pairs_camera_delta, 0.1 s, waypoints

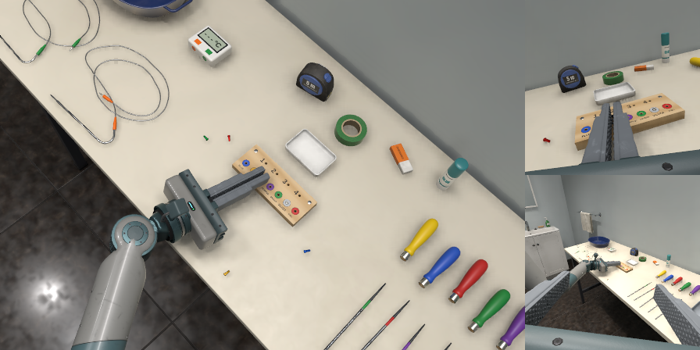R 115 543 350, -18 -76 62, 95 1 30, 128. L -5 3 986, 79 -40 46, 55 79 -27, 5. Camera 934, 7 -41 -91

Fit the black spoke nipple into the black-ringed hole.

R: position x=+0 y=+0 z=+0 | L: position x=-1 y=+1 z=+4 rotation rx=-0.4 ry=-0.1 rz=+0.2 grip=-5
